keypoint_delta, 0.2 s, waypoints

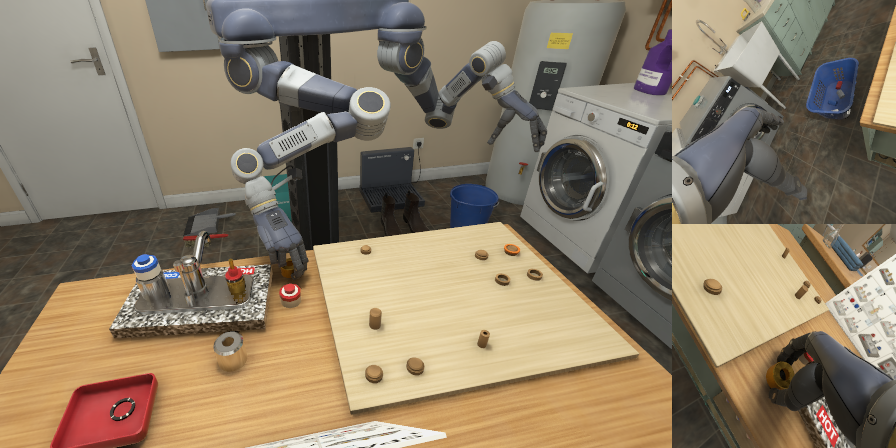R -113 521 626, 0 100 0, 62 0 -78, 42, tips 15 17 125, 24 73 126, 6 73 126, -10 42 56, -22 42 51. L 483 370 952, 0 100 0, -89 0 47, 96, tips 15 12 123, 21 -106 124, 4 -106 125, -13 -107 122, -28 -104 102. Base. Camera 539, -1 55 84, 100 2 0

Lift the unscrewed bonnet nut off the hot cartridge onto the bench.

R498483498493500509506500492t500496500i500507500m500506500r500499504l501498503 L500500500
